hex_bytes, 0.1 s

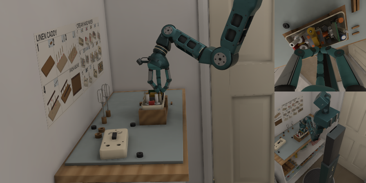R 68 391 1515, 0 100 0, 85 0 52, 6, tips 0 -12 152, 8 5 151, -12 7 152. Base. Camera 527, -2 25 97, 100 8 0

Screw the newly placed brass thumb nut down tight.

8028027EE8017FFAD9F32800800800800800800800800800800800800
